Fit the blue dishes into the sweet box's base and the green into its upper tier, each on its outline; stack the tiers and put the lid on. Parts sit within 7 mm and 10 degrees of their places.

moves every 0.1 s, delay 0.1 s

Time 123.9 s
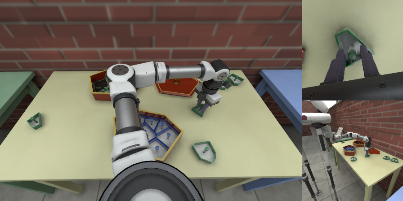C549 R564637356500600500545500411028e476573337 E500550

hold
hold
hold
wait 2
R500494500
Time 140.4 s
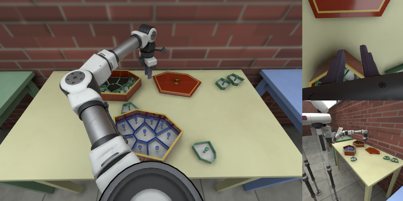C549 R499620400500600500539500408028e450569325 E500550

R569500485500530500500e533503519
R569500485500530500500
R570500485500531500500
R569501486500531499500
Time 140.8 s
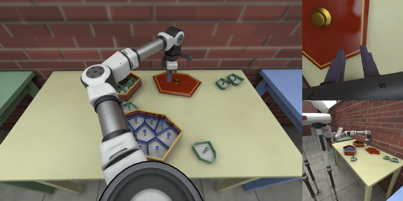C549 R527621394499600500498500400028e463569332 E500550

R566507486500529499500
R560514487500526500500
R546518490500520500500
R529518494500513500500
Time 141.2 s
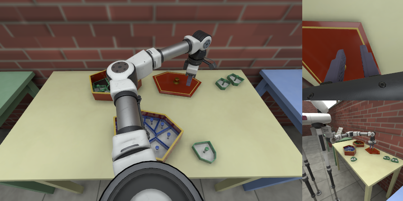C549 R557624387499600500455500411028e483571338 E500550

R513511497
R504504499
hold
hold
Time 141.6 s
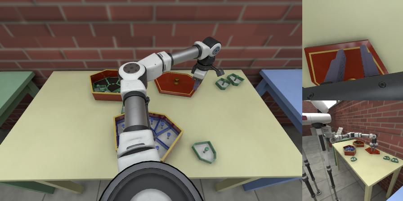C549 R562628386500600500448500415028e486572339 E500550

hold
hold
R499500500
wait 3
B501499500
B503494500
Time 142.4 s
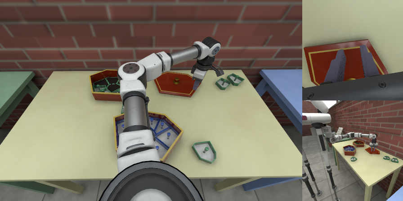C549 R561628386500600500448500414028e485572339 E500550

B505487500
R501501501 B508479500
B511472500
B514466500
